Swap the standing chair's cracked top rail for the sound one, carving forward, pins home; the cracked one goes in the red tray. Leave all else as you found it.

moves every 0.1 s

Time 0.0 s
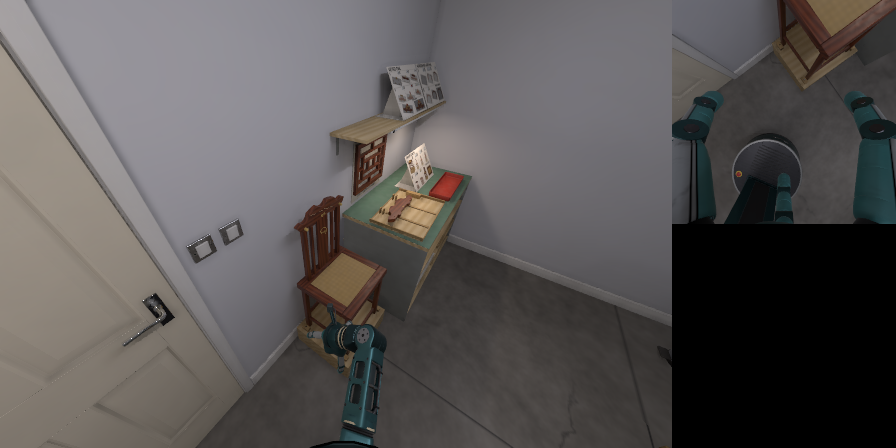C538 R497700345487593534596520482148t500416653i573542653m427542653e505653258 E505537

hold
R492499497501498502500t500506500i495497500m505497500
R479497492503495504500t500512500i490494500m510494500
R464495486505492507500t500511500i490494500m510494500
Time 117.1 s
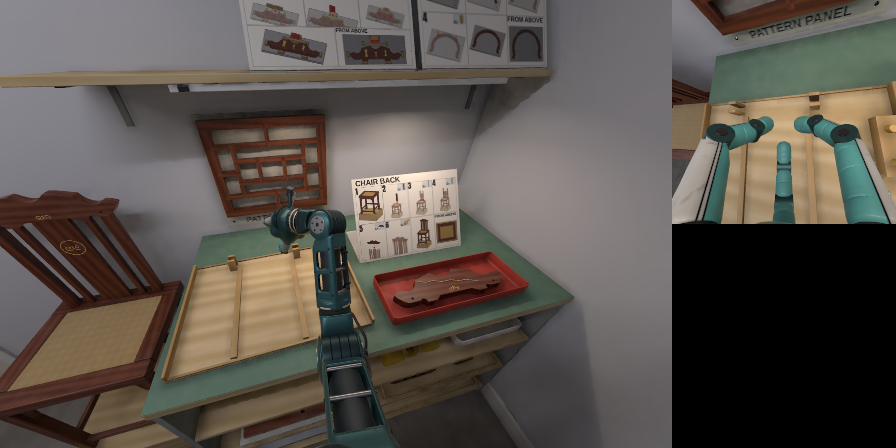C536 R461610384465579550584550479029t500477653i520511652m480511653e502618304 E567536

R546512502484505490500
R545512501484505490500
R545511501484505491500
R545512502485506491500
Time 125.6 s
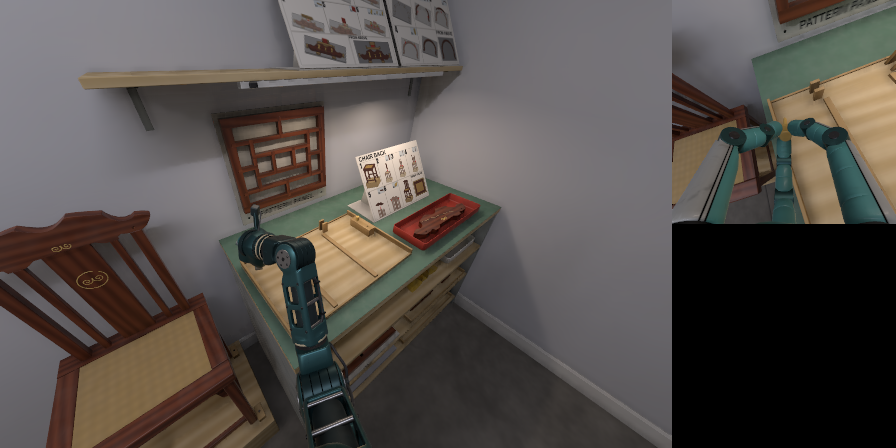C536 R442613372463569563587550497009t500489652i512507652m489506652e495630294 E567536

Ri479489487m521490487 B448501475
Ri479489487m521490487 B455501478
R500500500i479489486m521490486 B462501481
Ri479489486m521490486 B469501483
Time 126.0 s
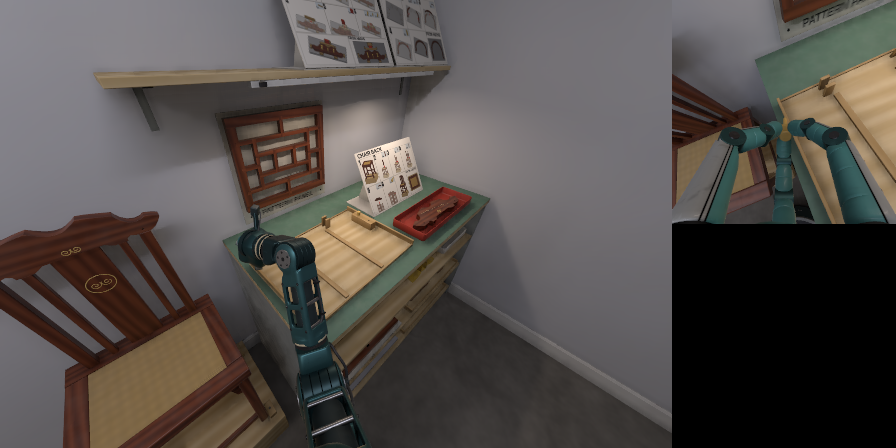C536 R442613372463569563587550497009t500489652i512507652m489506652e494630293 E567536

Ri479489487m521490487 B477501489
Ri479489487m521490487 B485500493
Ri479489487m521490487
Ri479489486m521490486
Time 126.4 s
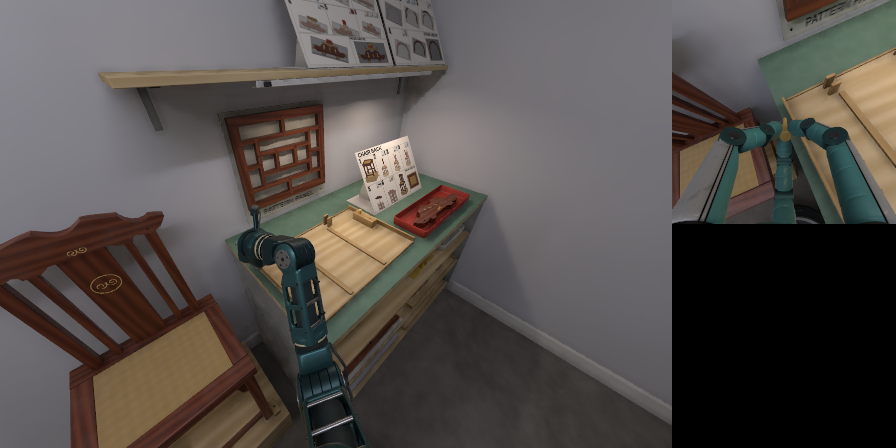C536 R442613372463569563587549497009t500489652i512507652m489506652e493630292 E567536

Ri479489486m521490486
Ri479489487m521490487
Ri479489487m521490487
Ri479489487m521490487
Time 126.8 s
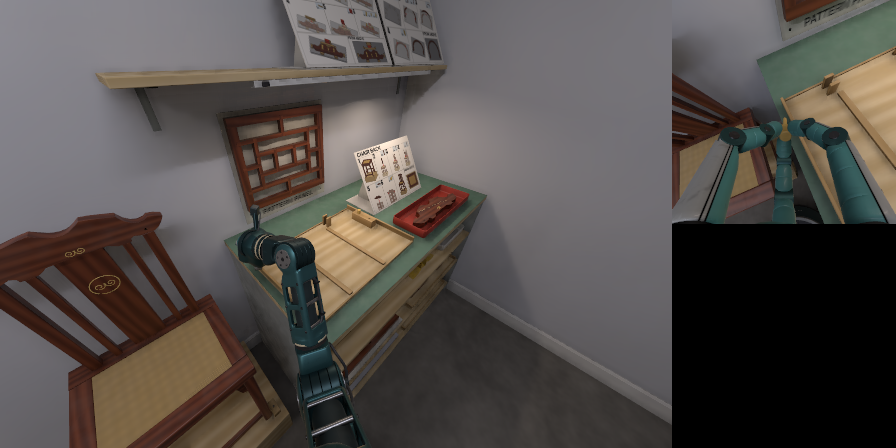C536 R441613372463569563587550497009t500489652i512507652m489506652e492630292 E567536

Ri479489486m521490486
R500500500i479489486m521490486
Ri479489486m521491486
Ri479489487m521491487
Ri479490487m521491487
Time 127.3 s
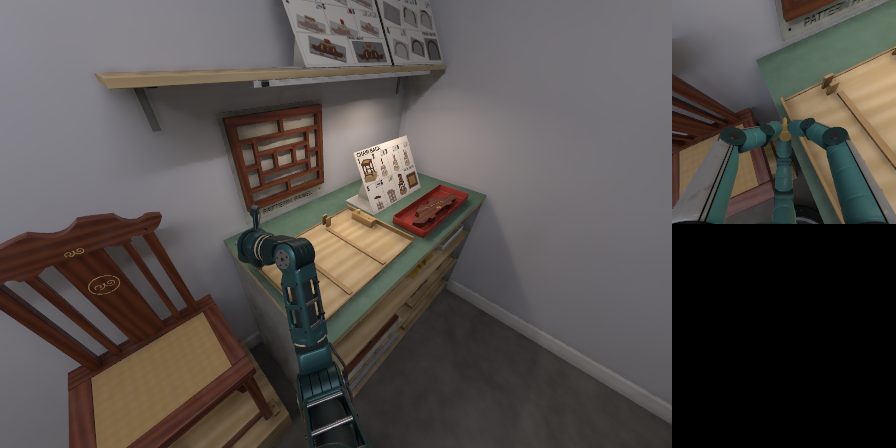C536 R441613372463569563587550497009t500489652i512507652m489506652e492630292 E567536

R496499499502499501500i479490487m521491487
R485496497505498502500i479490487m521491487
R471493495509496504500i479490487m521491487
R459490492514495505500i479490487m521491487
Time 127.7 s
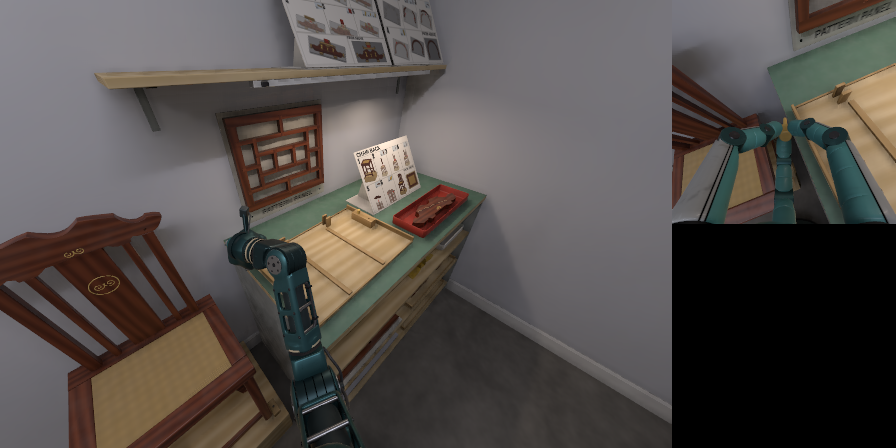C536 R433610371458561567585553505009t500489652i512507652m489506652e490631290 E567536

R453489490516494506500i479490487m521491487
R451488489517493507500i479490487m521491487
R451487490517493507500i479490487m521491487
R451487489518493507500i479490487m521491487
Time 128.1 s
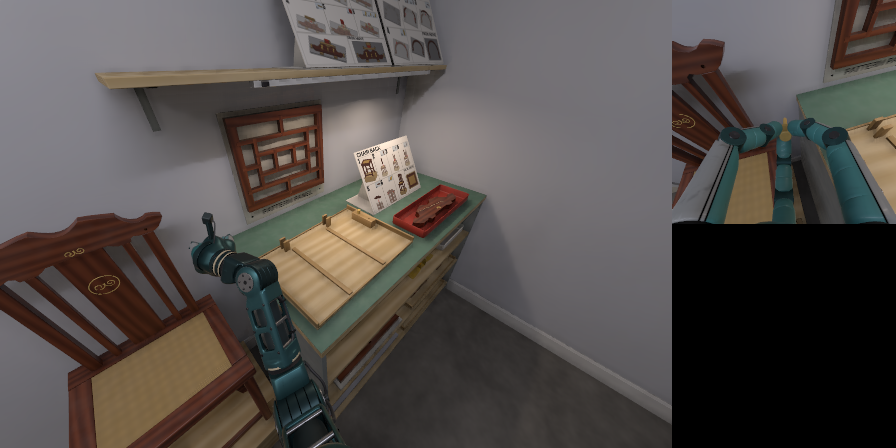C536 R412605367447540575578556526009t500489652i512507652m489506652e483633284 E567536

R451488489518493507500i479490486m521491487
R451489490517493507500t500513493i479490486m521491487
R450488493517493507500i479490486m521491487
R451488496517493506500i479490487m521491487
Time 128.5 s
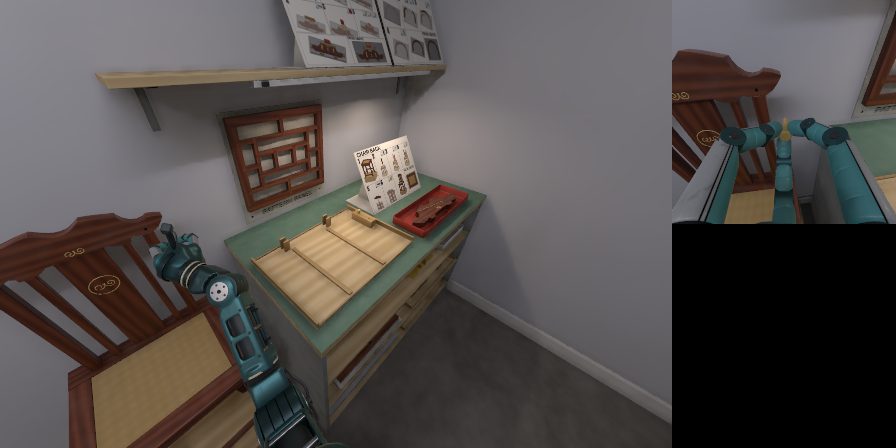C536 R391599363436515576569555547009t500489652i512507652m489506652e476632281 E567536

R455490500515493506500i479490487m521491487
R464493505512495504500i479490487m521491487
R477496507508497503500i479490487m521491487
R489497504i479490487m521491487
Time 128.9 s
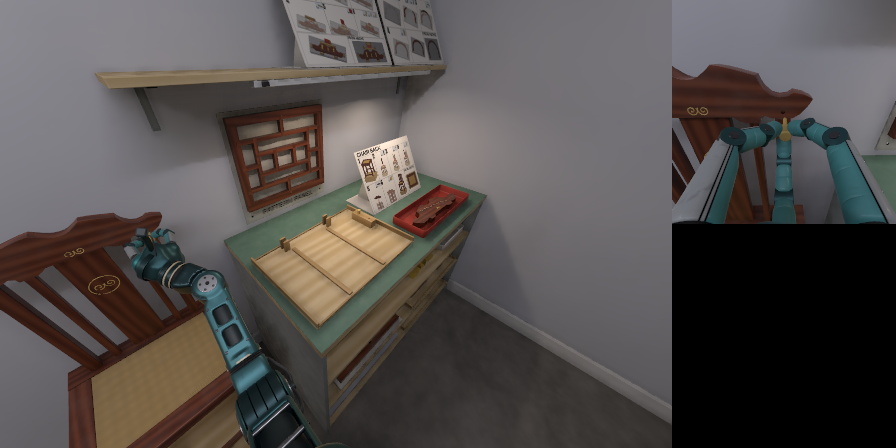C536 R378597365432501573563551559009t500489652i512507652m489506652e469625284 E567536

Ri479490487m521491487
Ri479490487m521491487
Ri479490487m521491487
Ri479490487m521491487
Ri479490487m521491487
Ri479490487m521491487
Ri479490487m522491487
Ri479490487m522491487
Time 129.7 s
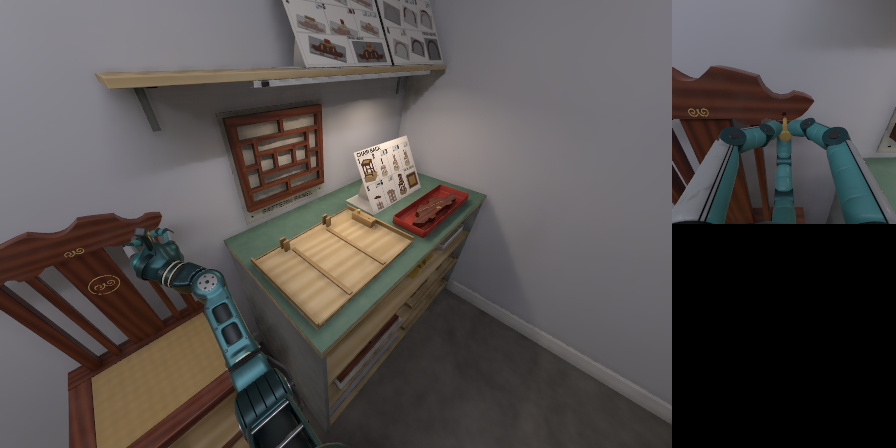C536 R378596365431501573563550559009t500489652i512507652m489506652e469624285 E567536

Ri479490487m522491487
R498500501501500500500i479490486m522491486
R494500505502499501500i479490486m522491486
R492500507502499502500i479490486m522491486
R494501507i479490487m522491487
